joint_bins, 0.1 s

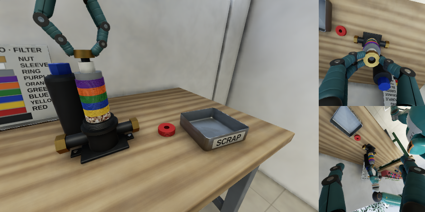R joints 80 101 -34 109 -43 86 70, 360 -264 420, 16 55 -82, -90 43 11, 126, tips 0 -75 146, 12 74 147, -12 74 147. L joints 130 42 -114 80 -49 74 161, 505 77 259, -1 0 -100, -38 93 0, 28, tips 0 24 144, 12 -21 146, -12 -22 146. Torso joints 479. Base. Head -12 24. Camera 199 -20 252, 89 -20 -41, -21 -98 0

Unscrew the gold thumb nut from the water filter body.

128 128 128 128 128 128 128 255 128 128 128 128 128 128 128 128 128 130 128 125 129 131 126 145 27 128 128 128 128 128 128 128 128 128 128 128 128 128 128 128
